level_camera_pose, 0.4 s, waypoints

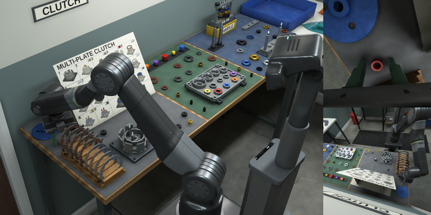R -373 1068 1132, 0 100 0, 89 0 46, 42. Base. Camera 1945, 1 62 79, 100 -2 0
R407767533500600500589500546042 B500500500

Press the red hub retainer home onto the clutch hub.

R407767533500600500589500546002
